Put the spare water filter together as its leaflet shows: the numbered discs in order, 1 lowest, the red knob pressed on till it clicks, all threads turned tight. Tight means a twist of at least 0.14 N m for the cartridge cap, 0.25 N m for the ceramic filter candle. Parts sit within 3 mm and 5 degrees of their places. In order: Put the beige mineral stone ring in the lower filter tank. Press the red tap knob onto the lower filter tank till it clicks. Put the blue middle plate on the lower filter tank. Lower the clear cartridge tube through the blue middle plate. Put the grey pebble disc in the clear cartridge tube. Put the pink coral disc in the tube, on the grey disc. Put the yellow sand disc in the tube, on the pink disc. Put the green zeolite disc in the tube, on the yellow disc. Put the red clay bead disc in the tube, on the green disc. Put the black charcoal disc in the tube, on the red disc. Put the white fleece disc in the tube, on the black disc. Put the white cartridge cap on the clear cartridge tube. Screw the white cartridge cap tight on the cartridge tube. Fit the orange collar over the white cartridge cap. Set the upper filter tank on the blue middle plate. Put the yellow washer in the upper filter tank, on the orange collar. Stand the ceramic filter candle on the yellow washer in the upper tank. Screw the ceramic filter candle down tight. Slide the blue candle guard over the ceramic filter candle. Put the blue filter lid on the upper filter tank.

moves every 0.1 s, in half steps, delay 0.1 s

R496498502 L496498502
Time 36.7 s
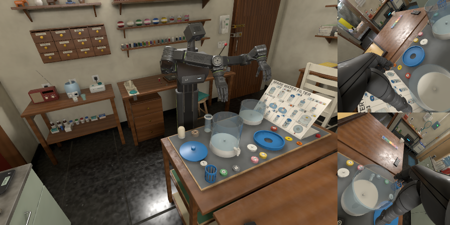C532 R571618475499600501514501401081t513490603i518589604m503590605r489590602l476588586e494564521 L659619541500600500486500599081t513510603i518411604m503410605r489410602l476412586e661608631

hold
Li501500500r500509501l500502501
Lm501500500r500536496l502520506
L499498502i502500500m502500500r502554473l505545497
Lr502544457l506552473
Lr502521462l504533460
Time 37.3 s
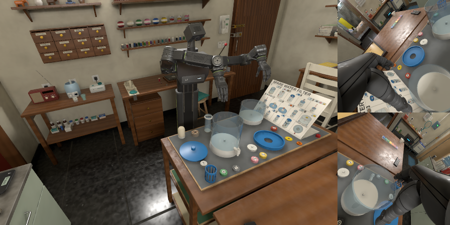C532 R571618475499600501514501401081t513490603i518589604m503590605r489590602l476588586e494564521 L659619541500600500486500599081t513510603i519411604m504410605r489446597l478434591e661608631

hold
Ll500500488
Lr500500498l500500496
Lr500499496l500500498
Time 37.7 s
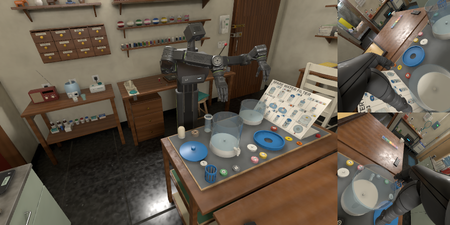C532 R571618475499600501514501401081t513490603i518589604m503590605r489590602l476588586e494564521 L659619541500600500486500599081t513511603i520411604m505410605r491467559l482468552e661608631

L494502499500502500500r500500498
L487508495499506502500r500500498e501506494
L479516488498510503500r500500499e503516488
L469522482498514508500e504524481
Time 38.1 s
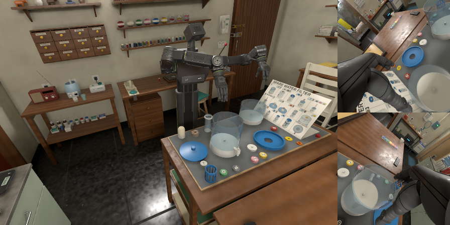C532 R571618475499600501514501401081t513490603i518589604m503590605r489590602l476588586e494564521 L658620541499600500487500599081t513511603i520411604m505410605r492467556l482467550e661608631

R499500502 L460528474497518510500e505528475
L449530468497524510500e507530472
L439534462496530511500e507534460
L427534458494534510500e507534456
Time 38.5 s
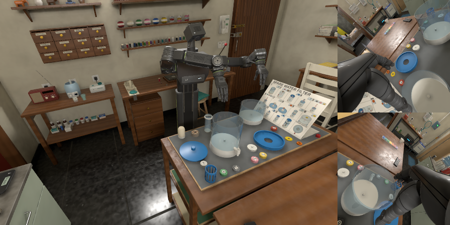C532 R571618475499600501514501401081t513490603i518589604m503590605r489590602l476588586e495564521 L652624536494600499498501600081t513511603i520411604m505410605r491467556l482467550e662612628

L417532456494538510500e508534451
L408530456493540508500e507528444
L404528458493542508500e507520440
L400524461494542506500e507516440
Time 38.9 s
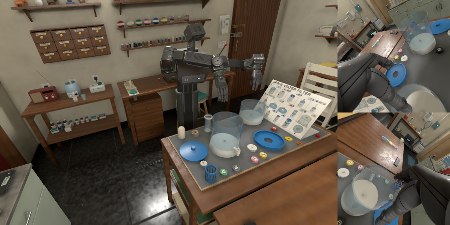C532 R571618475499600501514501401081t513490603i518589604m503590605r489590602l476588586e495564521 L639630529489599498518504598081t513511603i520411604m505410605r491467556l482467550e663618620

L402522466494542503500e506512439
L403518472495542501500e506504441
L409518477494542499500e505498443
L417516484495538497500e505492447
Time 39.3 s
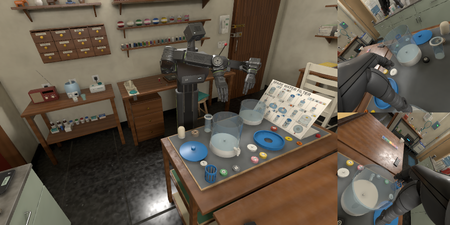C532 R571618475499600501514501401081t513490603i518589604m503590605r489590602l476588586e495564521 L623634523487599498540507591081t513511603i520411604m505410605r491467556l482467550e664619610

L427514490495534497500e502492453
L436512495498530496500e504488461
L445512498498528496500e503486467
L456510500498524496500e503486471
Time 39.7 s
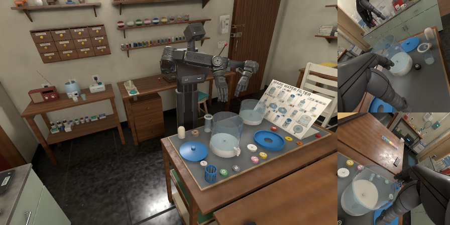C532 R571618475499600501514501401081t513490603i518589604m503590605r489590602l476588586e495564521 L612636521489599499557507582081t513511603i520411604m505410605r491467556l482467550e665618602

L465508500498518496500e501486475
L474506501498514496500e501490482
L482504503e500492488
Le500496496
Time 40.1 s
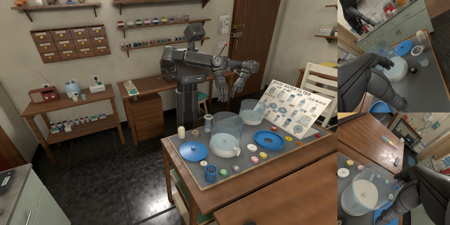C532 R571618475499600501514501401081t513490603i518589604m503590605r489590602l476588586e495564521 L607638521491600499565507575081t513511603i520411604m505410605r491467556l482467550e666615598

L494500503500502500500
L496500502
hold
hold
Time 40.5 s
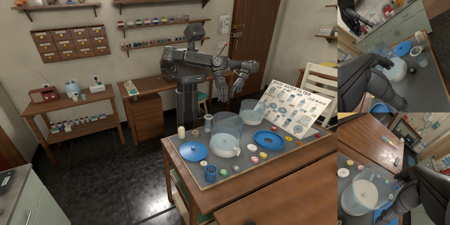C532 R571618475499600501514501401081t513490603i518589604m503590605r489590602l476588586e495564521 L606638521491600499566507574081t513511603i520411604m505410605r491467556l482467550e666615598

hold
hold
L496498502
L495498504
hold
hold
L498498503
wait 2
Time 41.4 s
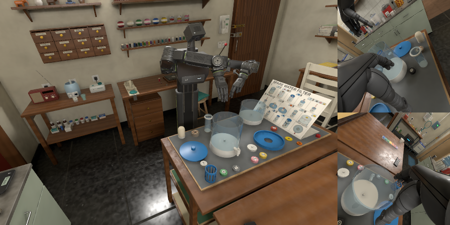C532 R571618475499600501514501401081t513490603i518589604m503590605r489590602l476588586e495564521 L606638521491600499566507575081t513511603i520411604m505410605r491467556l482467550e666615598

R478494494 L480504491501504498500t500497501i500504501m500503500
R454490483 L459510479503508499500t500494502i500505502
R421486468 L427518458504514498500t500475504i499514503m500513501r500499498l500500498e467566398
R394486459 L400526444506518497500t500498500i500501500m500503500r500499500l501500500e455548370
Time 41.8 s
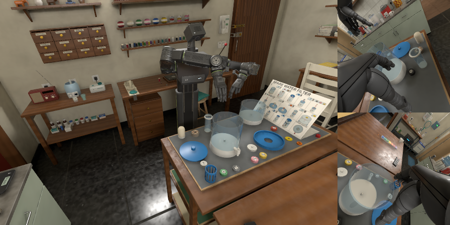C532 R567617473499600501514501401081t513490603i518589604m503590605r489590602l476588586e492564520 L603639519491600500568506573080t513507604i520415606m505413605r492467556l482467550e665618594

R374486454 L380530435507522495500t500485502i500508501m500508500r500500499l500500499e447528356
R361486456 L372532433507524492500t500510498i501494499m500496500r500500501l500500501e439508354
R357488459 L368532433507526492500m500497500e433490357
R355490462 L370534434506524494500e425482366
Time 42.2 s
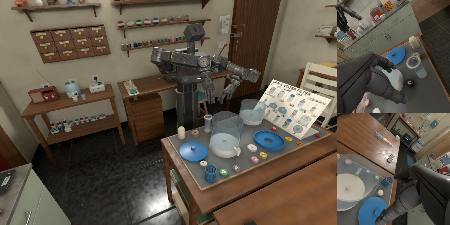C532 R548615466500600501514501401081t513490603i518589604m503590605r489590602l476588586e477564521 L585644509494600506576501564067t513498606i520418607m505418606r492466555l482467550e657625573

R353494466 L370538434506524494500t500505499i500499499e417474373
R351498469498500499500 L369542435506524494500e405476380
R352500472 L369546438504524493500
R351500474 L369552442504524493500
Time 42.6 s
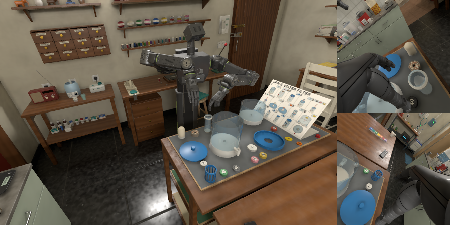C532 R525614460500600500514500401081t513490603i518589604m503590605r489590602l476588586e459566524 L565651498499599511585496553077t513506605i520416605m505416606r492466555l482467550e644622552

R353500475 L372562449504524493500
R353498475 L377574456504522493500
R353498475 L390592471503522495500
R355496476e438528538 L408608488503522495500
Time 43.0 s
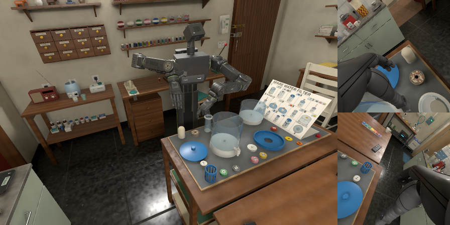C532 R501615455501600500515500401081t513490603i518589604m503590605r489590602l476588586e444572530 L545661490505599514591490541078t513506605i520416605m505416606r492466555l482467550e625623538

R357494475e449522535 L435620508503522495500
R366490475e460520530 L464624526503522495500
R388490479 L487610530503518495500
R415492483 L500586528502514497500
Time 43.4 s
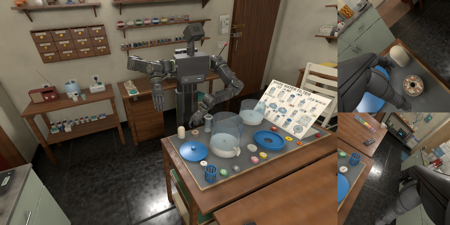C532 R478614450501600500515500401081t513490603i518589604m503590605r489590602l476588586e434576537 L535679491510598515595486529078t513506605i520416605m505416606r492466555l482467550e612631535

R449494491 L505552519
R474496497 L505526512
hold
hold
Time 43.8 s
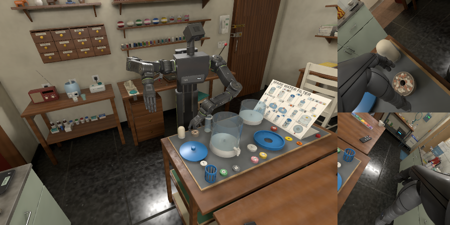C532 R470613448501600500515500401081t513490603i518589604m503590605r489590602l476588586e431578539 L535688493512598515596484525078t513506605i520416605m505416606r492466555l482467550e610635537

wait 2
R502498504499500502500
hold
L504498500
L506498501
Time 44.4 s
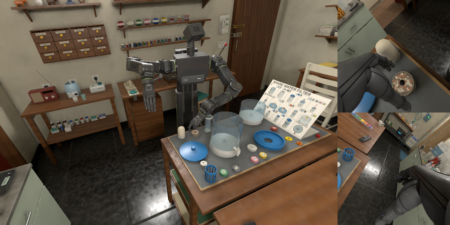C532 R469613448500600500515500401081t513490603i518589604m503590605r489590602l476588586e431578539 L535688493512598515596484525078t513506605i520416605m505416606r492466555l482467550e610636537

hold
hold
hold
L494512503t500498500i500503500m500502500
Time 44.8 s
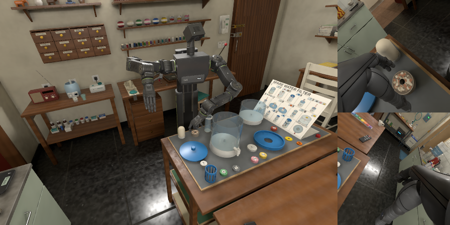C532 R470613449500600500515500401081t513490603i518589604m503590605r489590602l476588586e431578539 L535688493512598515596484525078t513506605i520416605m505416606r492466555l482467550e610636537

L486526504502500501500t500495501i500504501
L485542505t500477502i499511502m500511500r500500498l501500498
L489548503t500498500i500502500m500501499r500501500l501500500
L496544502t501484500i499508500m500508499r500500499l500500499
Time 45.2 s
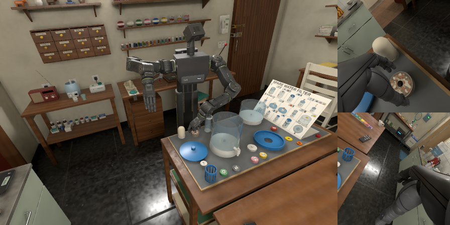C532 R469613449500600500515500401081t513490603i518589604m503590605r489590602l476588586e431578539 L534693493512598516596484525059t513494606i520423607m505422606r492466555l482467549e608637537

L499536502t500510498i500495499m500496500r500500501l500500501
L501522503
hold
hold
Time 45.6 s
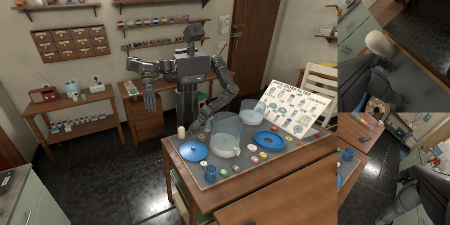C532 R470613449500600500515500401081t513490603i518589604m503590605r489590602l476588586e431578539 L533698493512598516596485525067t513499605i520420606m505420606r492466555l482467550e606640538

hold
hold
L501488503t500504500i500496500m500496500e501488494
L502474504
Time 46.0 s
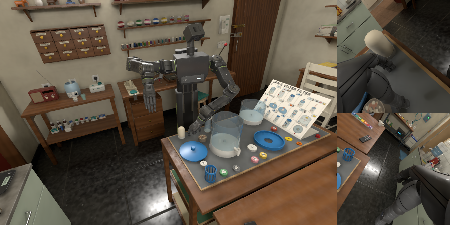C532 R470613449500600500515500401081t513490603i518589604m503590605r489590602l476588586e431578539 L533699493512598516596485525071t513502605i520419606m505419606r492466555l482467550e606640538

L506458501
L511448502
L513450501
L515458502498500499500
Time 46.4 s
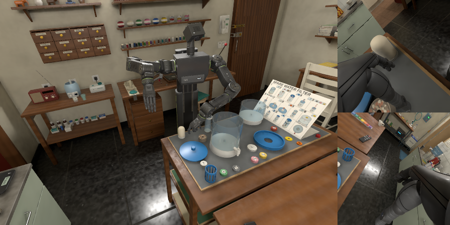C532 R470613449500600500515500401081t513490603i518589604m503590605r489590602l476588586e431578539 L534692493512598516596485525078t512506605i520415606m505415606r492466555l482467550e608637537

L512474503
hold
hold
hold
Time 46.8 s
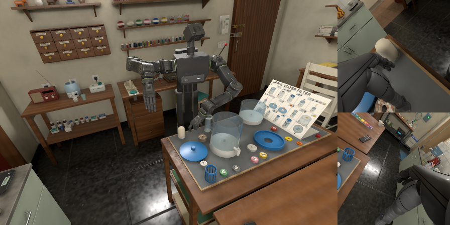C532 R470613449500600500515500401081t513490603i518589604m503590605r489590602l476588586e431578539 L535688493512598515596484525078t512506605i520415606m505415606r492466555l482467550e611635537

hold
L500496500500494500500
L500496500500486500500
L499494497500474500500
L499492495500464500500
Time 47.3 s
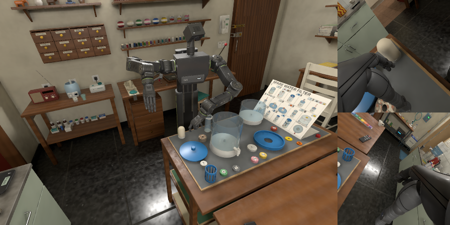C532 R469613449500600500515500401081t513490603i518589604m503590605r489590602l476588586e431578539 L535688493512598516594484529078t512506605i520415606m505415606r492466555l482467550e611635537

L500490493499458502500
L501490491499454502500
L501490491499454502500
L501490491500452500500
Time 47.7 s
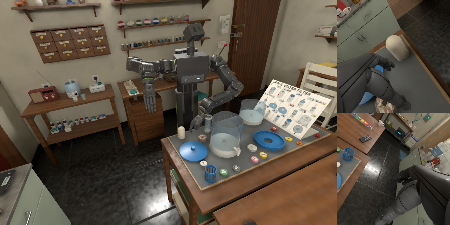C532 R470613449500600500515500401081t513490603i518589604m503590605r489590602l476588586e431578539 L535687491507598518585484550078t512506605i520415606m505415606r492466555l482467550e612635537

L503490490500452500500
L503488490500452500500
L506488490499452502500e504498500
L506490490499452502500
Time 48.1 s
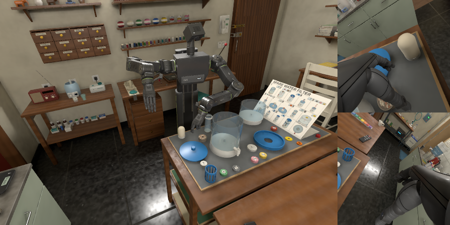C532 R469613449500600500515500401081t513490603i518589604m503590605r489590602l476588586e431578539 L535685490502598520569484570078t512506605i520415606m505415606r492466555l482467550e613636538

L509492489500452500500
L509492489500452500500
L511492488500452500500
L513494489500450500500
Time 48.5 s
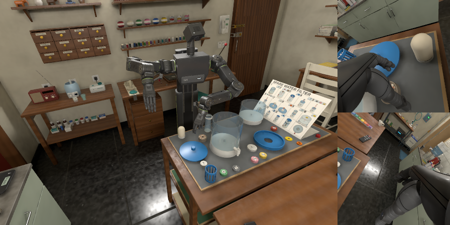C532 R470613449500600500515500401081t513490603i518589604m503590605r489590602l476588586e431578539 L536684487497598520548484586078t512506605i520415606m505415606r492466555l482467550e614636538

L516496488500452500500
L516498488500452500500
L519500488500452500500e496496495
L520504489500452500500e498486492
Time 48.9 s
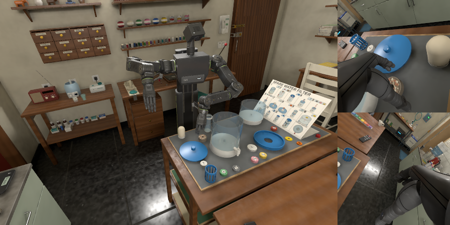C532 R470613449500600500515500401081t513490603i518589604m503590605r489590602l476588586e431578539 L538684485492598518524484596078t512506605i520415606m505415606r492466555l482467550e613637539

L521506487498452499500e498478487
L524508486498452499500e496476486
L524512486498452499500e495474485
L525514485500456500500e494476487
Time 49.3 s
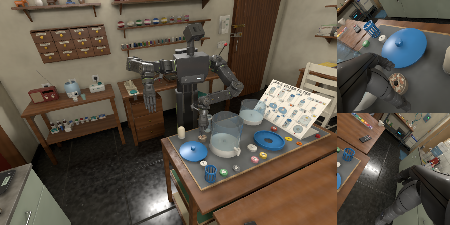C532 R470613449500600500515500401081t513490603i518589604m503590605r489590602l476588586e431578539 L541685483487598515497484599078t512506605i520415606m505415606r492466555l482467550e613635537

L521516487499462502500e493480489
L518514489499472502500e493486492
L512510495500482500500
hold
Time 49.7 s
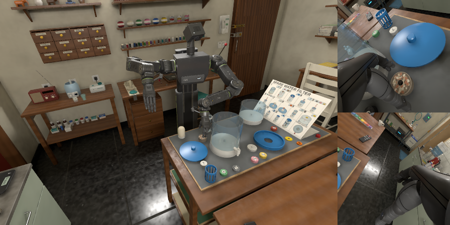C532 R470613448500600500515500401081t513490603i518589604m503590605r489590602l476588586e431578539 L544688480484598512478484596078t512506605i520415606m505415606r492466555l482467550e612632536

hold
hold
hold
L503512495t500496500i500503500m500504500e496492495
L506526490e491490492
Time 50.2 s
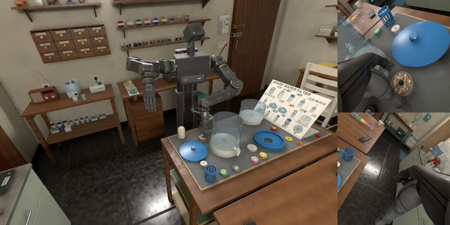C532 R470613449500600500515500401081t513490603i518589604m503590605r489590602l476588586e431578539 L545688480484598512475484596078t512506605i520415606m505415606r492466555l482467550e612631535

L507542488i500503500m500503500e487498495
L505548491t500490501i500503501m500505500r500500499l500500499e486512501
L504544498t500501500i500500499m500500499r500499500l501500500e486516504
L502536501t500502500m500499500r500500501l501500500e488518505
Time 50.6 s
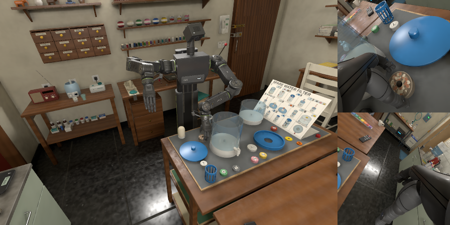C532 R469613448500600500515500401081t513490603i518589604m503590605r489590602l476588586e431578539 L545695478484598512475484596066t513498605i520419606m505421605r492466555l482467550e610631535

L501524503i500499499r500500501l500500501e492510502
L501512503
hold
hold
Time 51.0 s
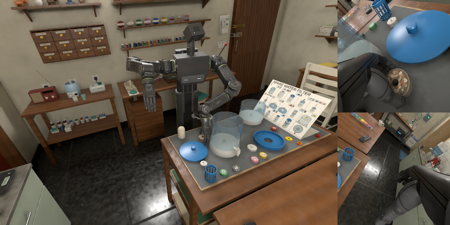C532 R469613449500600500515500401081t513490603i518589604m503590605r489590602l476588586e431578539 L545699478484598512475484596071t512502605i520419605m505419605r492466556l482467551e609633535

Ll500500499
hold
Lt500499500i500503500m500502500
Lt500497500i500505500m500505500
L502500501i500505500
Lt500497500i500505500m500505500
Lt500497500i500505500m500505500
L501500503i500505500m500505500
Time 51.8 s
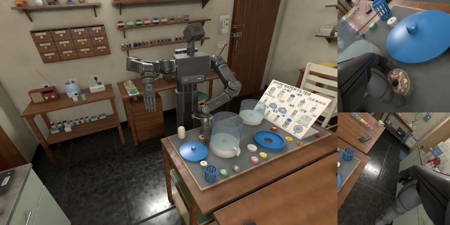C532 R470613449500600500515500401081t513490603i518589604m503590605r489590602l476588586e431578539 L545699478484598512475484596063t513499605i520424605m505424605r492466556l482467550e609633535

Lt500498500i500505500m500505500
Lt500498500i500505500m500505500
Li500505500m500505500
Lt500501500i500501500m500501500
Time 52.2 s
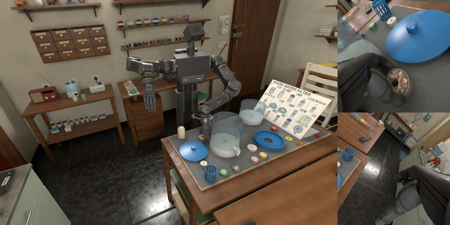C532 R470613449500600500515500401081t513490603i518589604m503590605r489590602l476588586e431578539 L545699478484598512475484596055t513497605i520430605m505429606r492466556l482467550e609633535

Lt500492500i500503500m500503499r500500498
Lt501482499i500506499m500506498l501500498
Lt501477498i499509499m500509498r500500497
Lt501480499
Lt501479498i499513499m500512498r500500498l501500498
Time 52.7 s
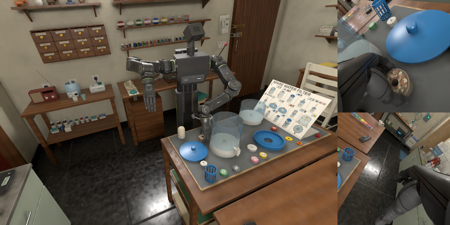C532 R470613449500600500515500401081t513490603i518589604m503590605r489590602l476588586e431578539 L545699478484598512475484596051t513494605i520431605m505431605r492466553l482467548e609633535

Lr500500498
L503496502r500500498l500500498
L501482503r500500498l500500498
L498462503
L489434507500502500500r500500498l500499498
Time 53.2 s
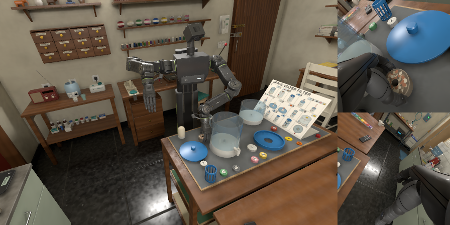C532 R470613448500600500515500401081t513490603i518589604m503590605r489590602l476588586e431578539 L545698478484598512475484596051t513495605i520432605m506431605r492466551l482467545e609633535

L479410509500504500500e500446479
L470388508502506501500e495414469
L468372507504508500500t501478498r500499498l500499499e489384463
L473364503504510500500e489372468
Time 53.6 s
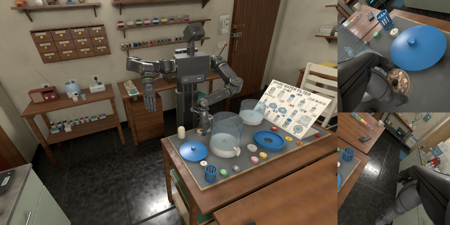C532 R470613449500600500515500401081t513490603i518589604m503590605r489590602l476588586e431578539 L542684479484598512477484596051t513495605i520432606m506431605r492466549l482466544e610625532

L480360498504510500500e492364477
L494358490504510500500e498378487
L506358482504510500500r499499499l500499500e499384497
L523362472504510500500e506396506
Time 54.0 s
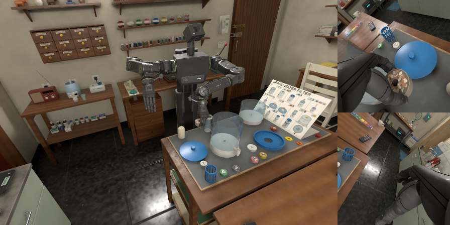C532 R469613448500600500515500401081t513490603i518589604m503590605r489590602l476588586e431578539 L539662478485598515482482597051t513495605i520432606m506431605r492466548l482465543e609605528

L539370465506510501500e512408511
L561384455505510503500e521426515
L581400448505510503500e529446517
L600430443503512502500
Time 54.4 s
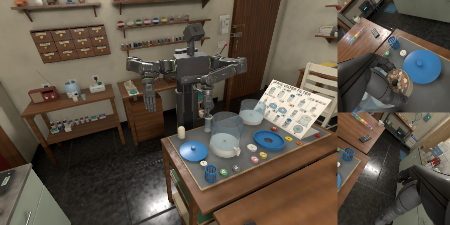C532 R469613448500600500515500401081t513490603i518589604m503590605r489590602l476588586e431578539 L545642472485597519488479597051t513495605i520432606m506431605r491465547l482465543e611590530

L614460439504512500500
L619496439504512500500
L618528444504512500500
L606562453504512500500
